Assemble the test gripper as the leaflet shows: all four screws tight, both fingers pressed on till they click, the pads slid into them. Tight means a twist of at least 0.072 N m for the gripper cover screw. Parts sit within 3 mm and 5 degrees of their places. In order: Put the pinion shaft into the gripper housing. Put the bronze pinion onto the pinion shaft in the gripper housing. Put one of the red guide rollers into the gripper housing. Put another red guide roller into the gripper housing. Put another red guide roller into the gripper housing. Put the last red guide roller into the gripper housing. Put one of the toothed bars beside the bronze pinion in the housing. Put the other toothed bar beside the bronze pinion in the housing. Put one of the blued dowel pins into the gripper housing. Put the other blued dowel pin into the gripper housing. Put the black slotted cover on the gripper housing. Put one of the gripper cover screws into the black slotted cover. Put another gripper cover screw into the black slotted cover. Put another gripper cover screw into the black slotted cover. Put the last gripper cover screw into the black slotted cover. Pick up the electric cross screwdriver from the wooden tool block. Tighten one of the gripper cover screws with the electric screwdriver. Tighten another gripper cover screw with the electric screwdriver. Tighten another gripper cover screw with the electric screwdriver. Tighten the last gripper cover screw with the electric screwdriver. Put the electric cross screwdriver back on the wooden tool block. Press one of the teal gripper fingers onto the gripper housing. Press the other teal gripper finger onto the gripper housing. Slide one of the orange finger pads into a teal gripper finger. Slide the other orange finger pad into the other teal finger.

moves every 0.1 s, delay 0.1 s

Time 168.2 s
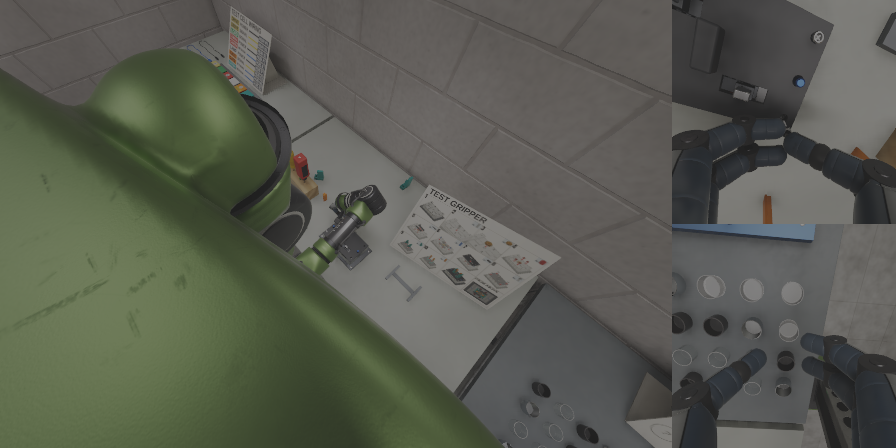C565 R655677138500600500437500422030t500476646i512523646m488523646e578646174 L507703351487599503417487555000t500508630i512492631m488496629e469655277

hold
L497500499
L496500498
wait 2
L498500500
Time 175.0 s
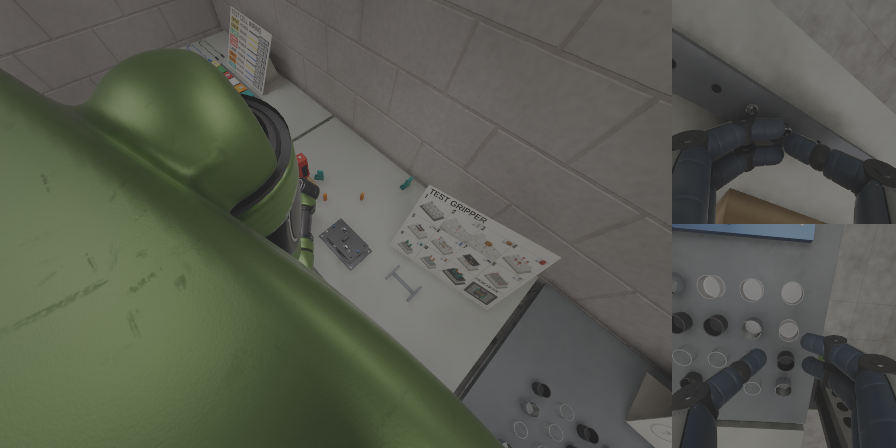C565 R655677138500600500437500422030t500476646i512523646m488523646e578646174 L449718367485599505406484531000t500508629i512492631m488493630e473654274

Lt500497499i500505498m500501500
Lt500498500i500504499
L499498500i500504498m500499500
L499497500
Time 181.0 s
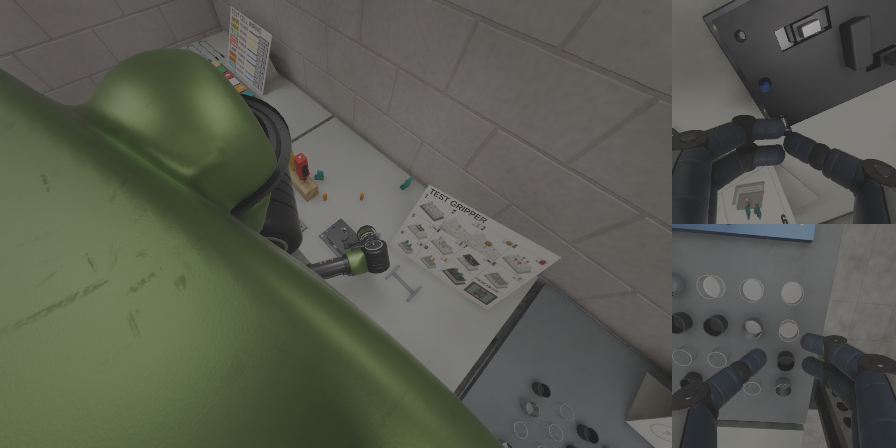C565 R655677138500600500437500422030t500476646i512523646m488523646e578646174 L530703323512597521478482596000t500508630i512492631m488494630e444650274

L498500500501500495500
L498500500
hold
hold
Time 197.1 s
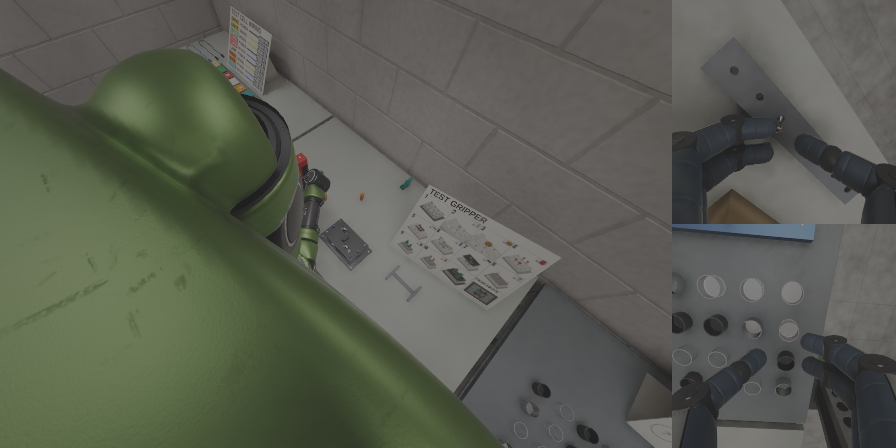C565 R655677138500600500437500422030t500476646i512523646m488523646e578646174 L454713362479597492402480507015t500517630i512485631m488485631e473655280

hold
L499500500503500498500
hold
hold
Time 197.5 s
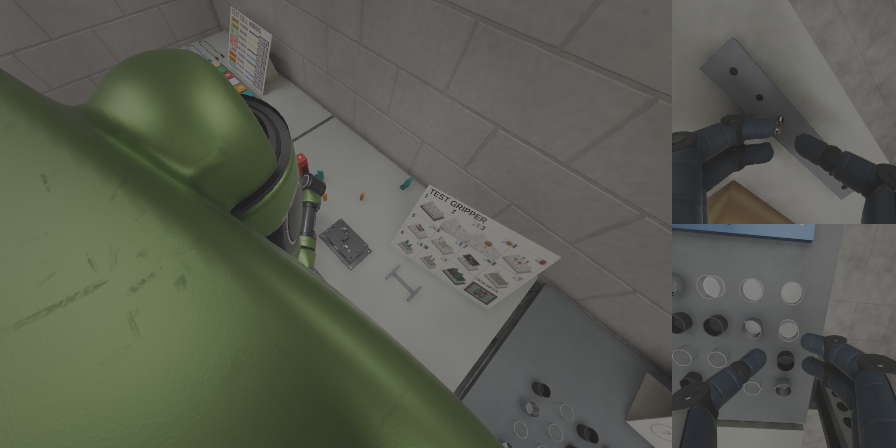C565 R655677138500600500437500422030t500476646i512523646m488523646e578646174 L454713362484599501401484506015t500517630i512485631m488485631e473654275

hold
L500501500498500501500
L500501501496500503500
L501502503494500504500
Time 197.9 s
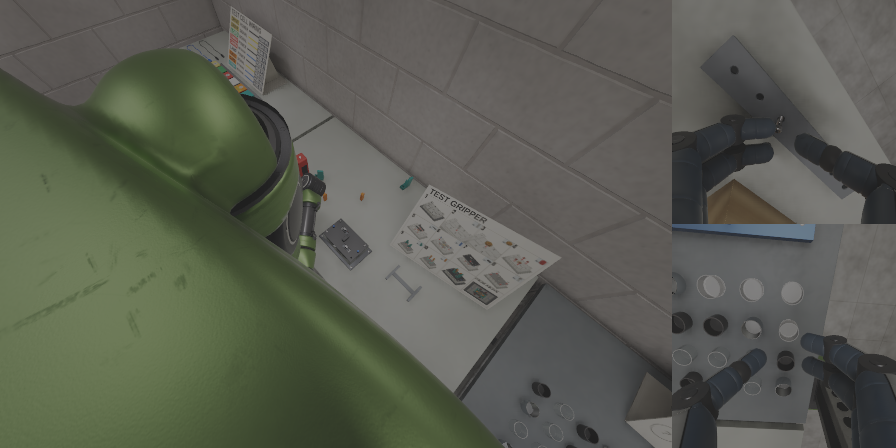C565 R655677138500600500437500422030t500476646i512523646m488523646e578646174 L454713362484599500401484506015t500517630i512485631m488485631e473654275

L501502503494500504500
L501503503493500504500
L500502503494500504500
L500502503494500504500
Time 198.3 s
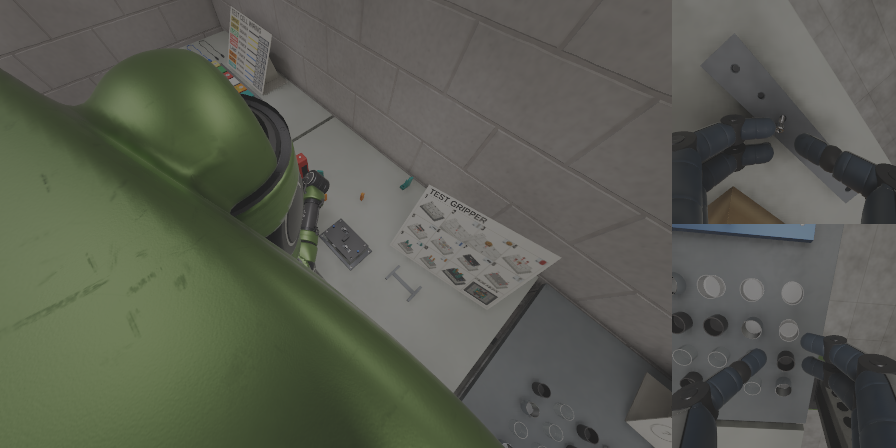C565 R655677138500600500437500422030t500476646i512523646m488523646e578646174 L455714362479597492402479507015t500517630i512485631m488485631e473655279

L501502502494500504500
L501502502494500504500
L501503502494500503500
L500507502495500502500
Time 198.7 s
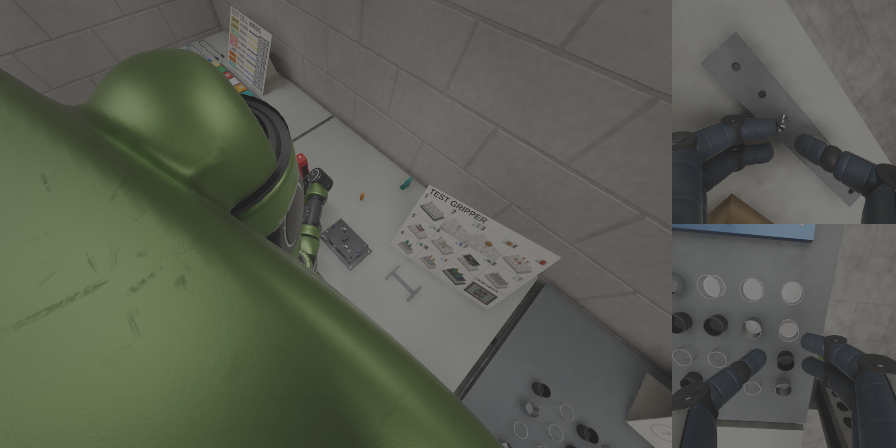C565 R655677138500600500437500422030t500476646i512523646m488523646e578646174 L455715363474595485404475509015t500517630i512485631m488485631e474655286

L499511501
L499510500
hold
L499502500500500500500
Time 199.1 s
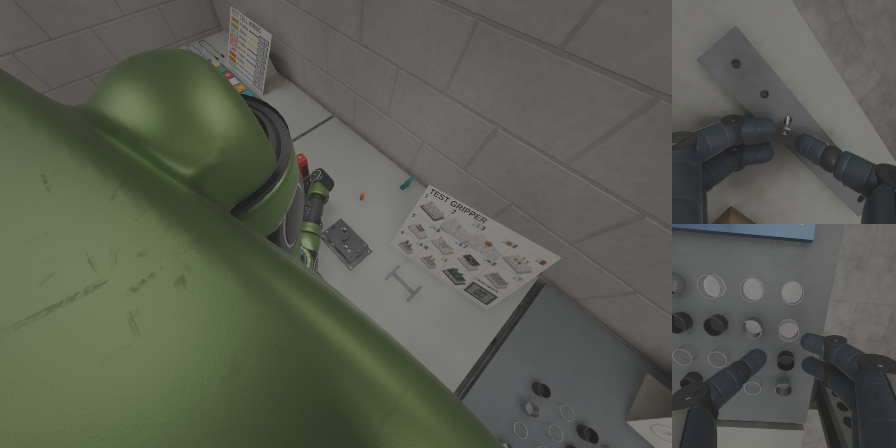C565 R655677138500600500437500422030t500476646i512523646m488523646e578646174 L455718363473594482404474510015t500517630i512485631m488485631e474654288

hold
Lt500494500i500506500m500506500
hold
hold
Lt500494499i500506499m500506499
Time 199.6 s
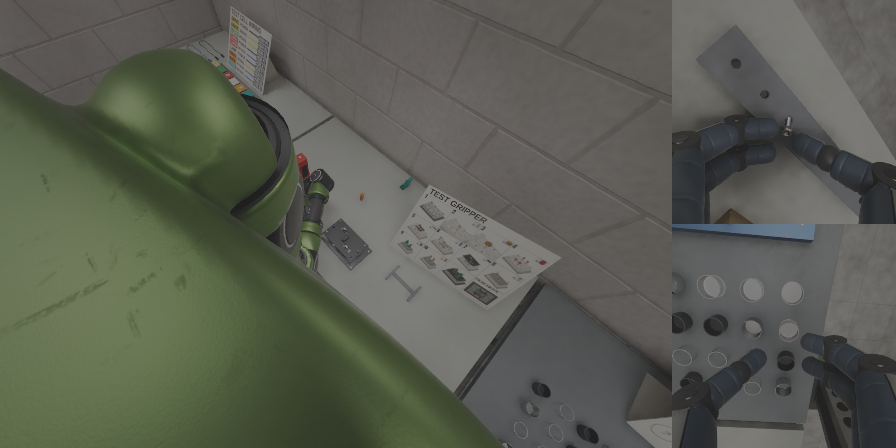C565 R655677138500600500437500422030t500476646i512523646m488523646e578646174 L455718363472594482404474510006t500512630i512489631m488489631e474654288

Lt500494500i500506500m500506500
Li500505500m500505500
Lt500498499i500502499m500502499
Lt500496498i500503498m500503498
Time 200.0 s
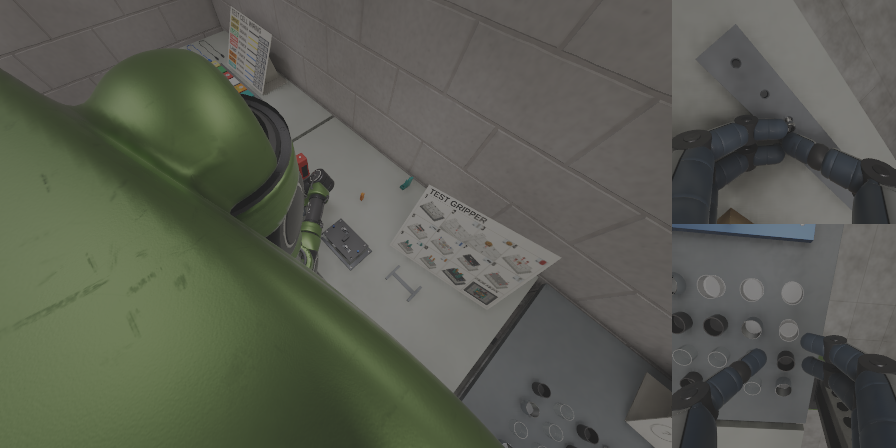C565 R655677138500600500437500422030t500476646i512523646m488523646e578646174 L455718363472594482404474510000t500506630i512495631m488495631e474654288

Lt500497498
Lt500496498i500503499m500503499
Lt500498499
hold
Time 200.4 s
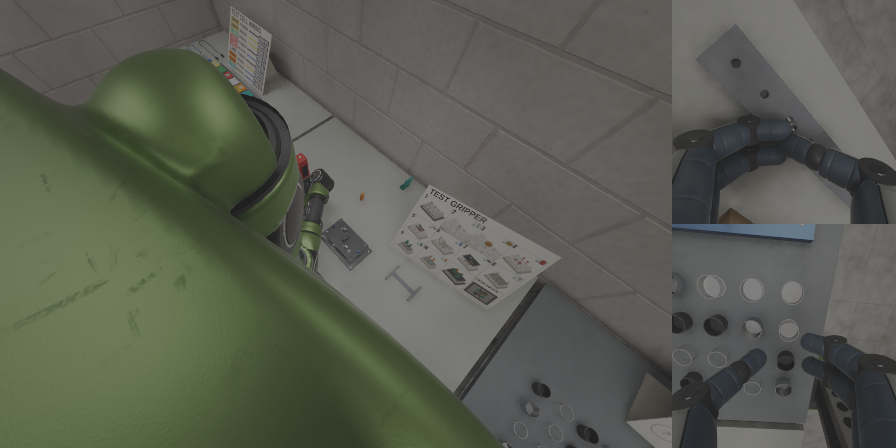C565 R655677138500600500437500422030t500476646i512523646m488523646e578646174 L455718363472594482404474510000t500505629i512496630m488496630e474654288

Lt500499499i500501499m500501499
Lt500504500i500496500m500496500
Lt500510500i500490500m500490500
Lt500511501i500489501m500489501
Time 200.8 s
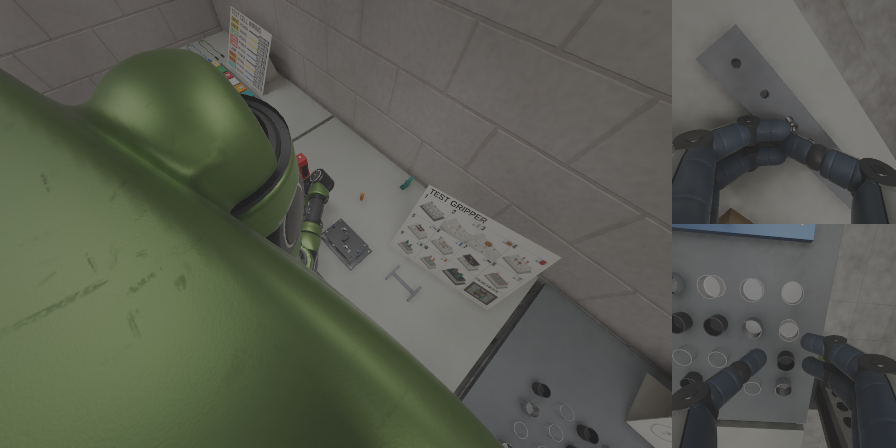C565 R655677138500600500437500422030t500476646i512523646m488523646e578646174 L455718363472594482404474510000t500507629i512495630m488495630e474654288

hold
hold
Li500498500m500498500
hold
L499497500
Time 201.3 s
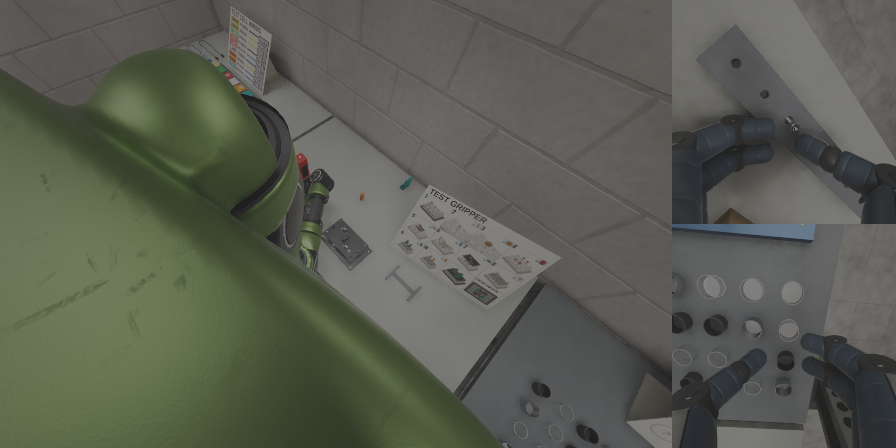C565 R655677138500600500437500422030t500476646i512523646m488523646e578646174 L455718363472594482404474510015t500517630i512485631m488485631e474654288

L499493500
L499490500
L499489499
L499491499
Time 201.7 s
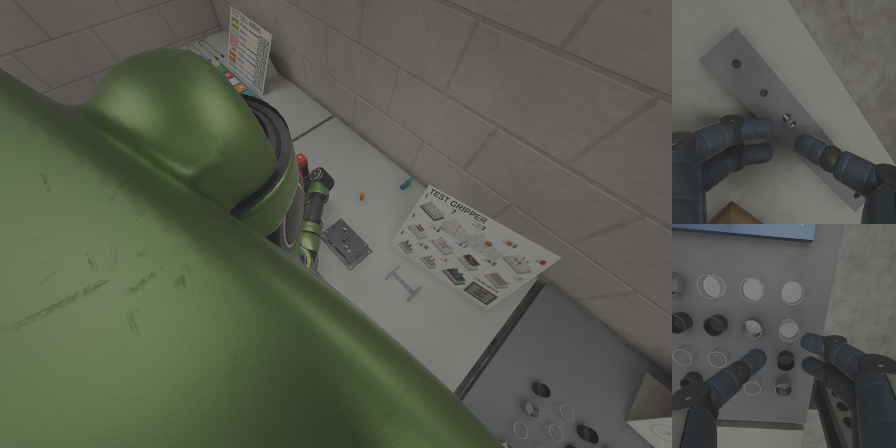C565 R655677138500600500437500422030t500476646i512523646m488523646e578646174 L455715364472594482404474510015t500517630i512484631m488484631e474654288

hold
L499498500
hold
hold
L498499499503500498500
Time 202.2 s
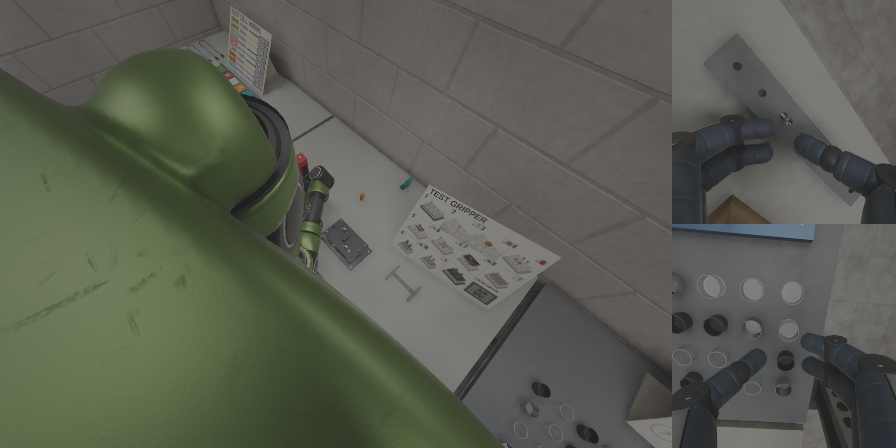C565 R655677138500600500437500422030t500476646i512523646m488523646e578646174 L455714363472594482404474510015t500517630i512484631m488484631e474654287

L497497497506500496500
L495497495510500494500
L495497494513500492500
L495499494512500492500
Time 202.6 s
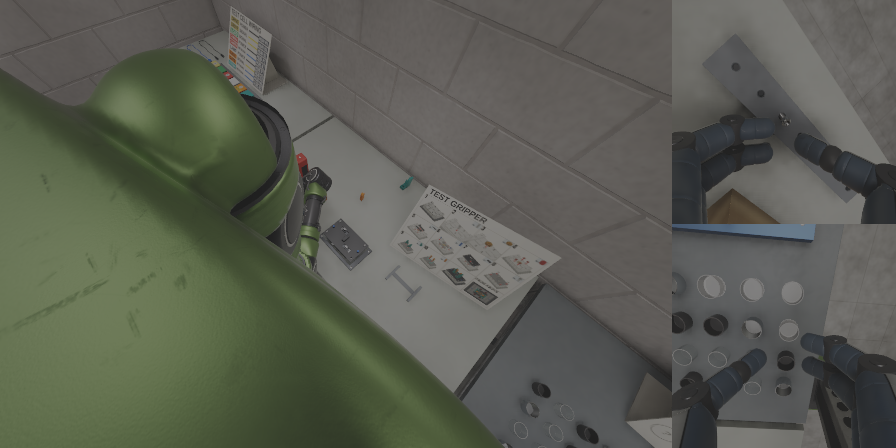C565 R655677138500600500437500422030t500476646i512523646m488523646e578646174 L454713362479597492402479507015t500517630i512484631m488484631e473655280

L497500495510500494500
hold
L499501499503500498500
hold
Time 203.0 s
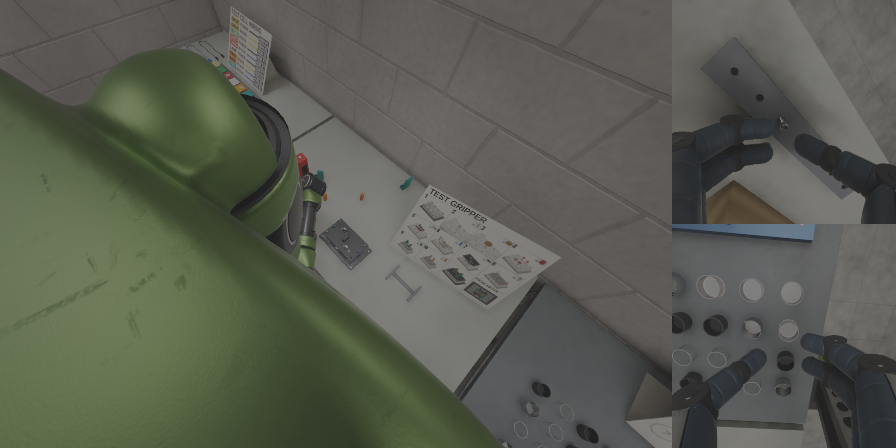C565 R655677138500600500437500422030t500476646i512523646m488523646e578646174 L454713362484599501401484506015t500517630i512484631m488484631e473654275

hold
hold
L498500501498500499500
L498501501495500498500
L498501502494500497500
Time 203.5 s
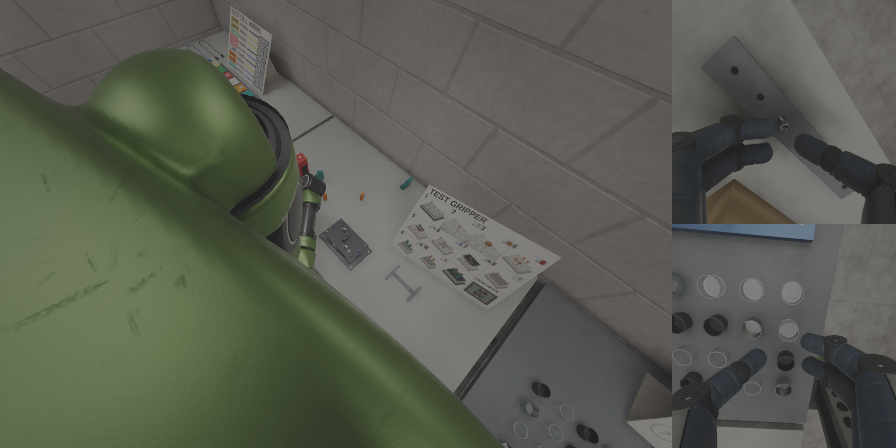C565 R655677138500600500437500422030t500476646i512523646m488523646e578646174 L454713362485599501401485506015t500517630i512484631m488484631e473654275

L498502502494500497500
L498502502494500497500
L498501502493500497500
L498501501493500496500
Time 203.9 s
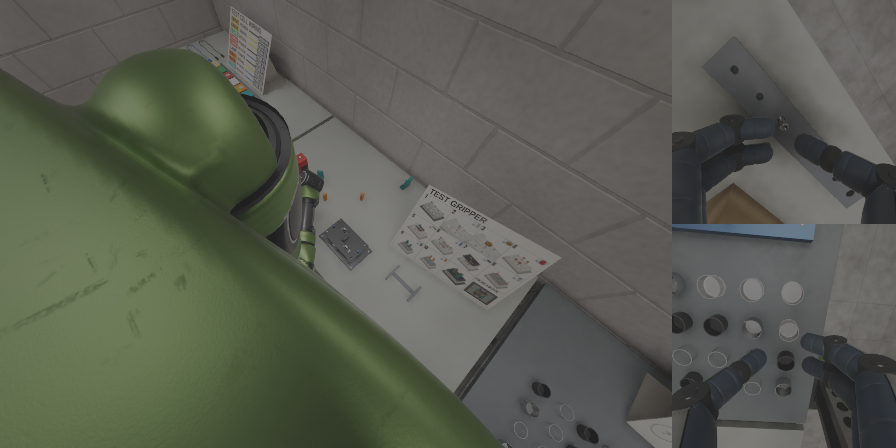C565 R655677138500600500437500422030t500476646i512523646m488523646e578646174 L454714362489599492401489507015t500517630i512484631m488484631e473655280

L498501502494500496500
L498502502494500496500
L499502502494500497500
L498502501493500497500
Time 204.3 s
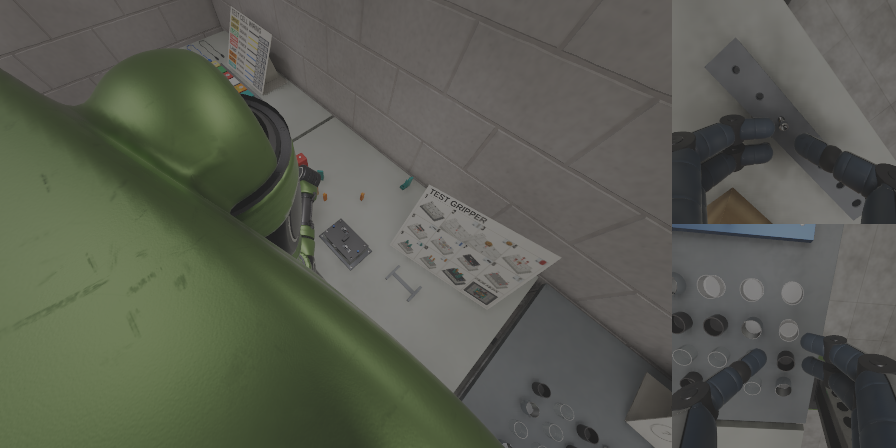C565 R655677138500600500437500422030t500476646i512523646m488523646e578646174 L454714362493599485400494507015t500517630i512484631m488484631e473655283

L498502501494500497500
L498507501495500497500
L499511501
L499510500
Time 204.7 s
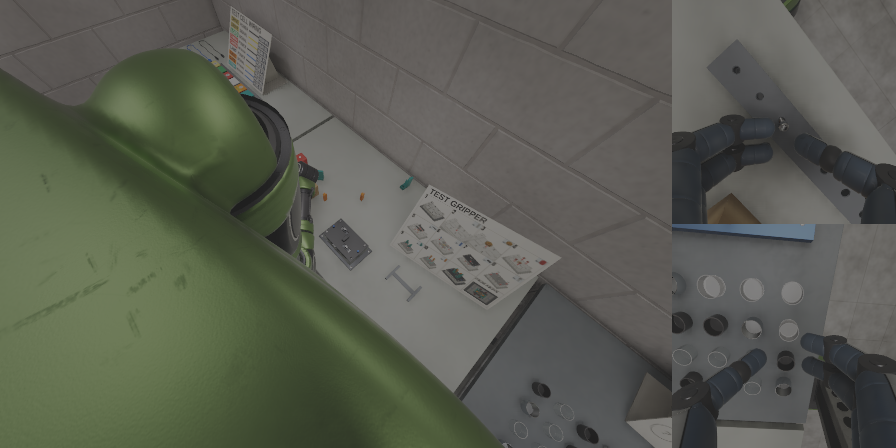C565 R655677138500600500437500422030t500476646i512523646m488523646e578646174 L453716363496597477400498508015t500517630i512484631m488484631e473654289

hold
hold
hold
Lt500495500i500505500m500505500
hold
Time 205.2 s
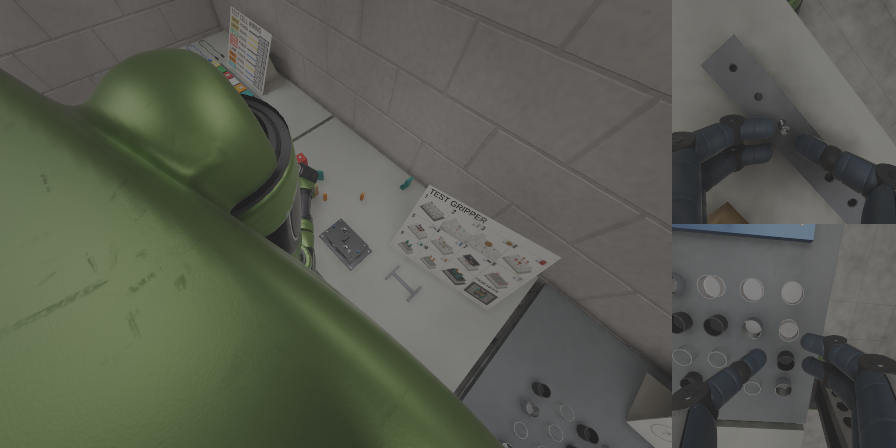C565 R655677138500600500437500422030t500476646i512523646m488523646e578646174 L453718363497597477400498508015t500517630i512484631m488484631e473654289

Lt500495500i500505500m500505500
Lt500495500i500505500m500505500
Lt500495500i500505500m500505500
Lt500495500i500505500m500505500
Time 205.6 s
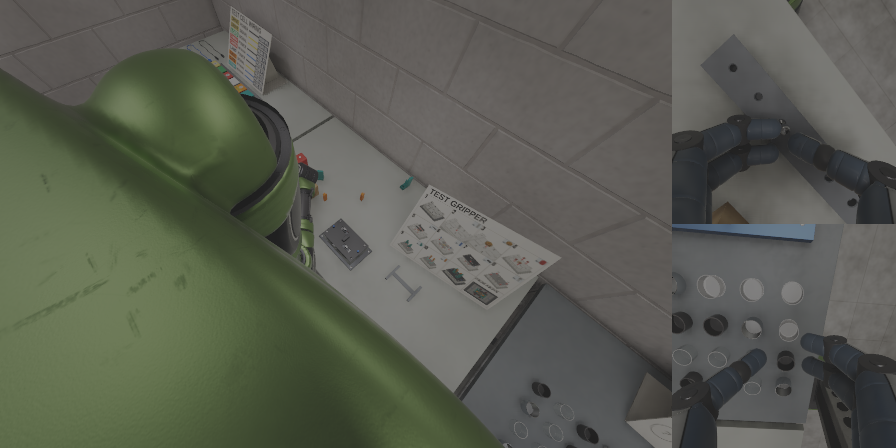C565 R655677138500600500437500422030t500476646i512523646m488523646e578646174 L453718363497597477400498508003t500510630i512490631m488491631e473654289

Lt500499499i500501499m500501499
Lt500498498i500502498m500501498
Lt500496497i500504498m500503498
Lt500496498m500503499
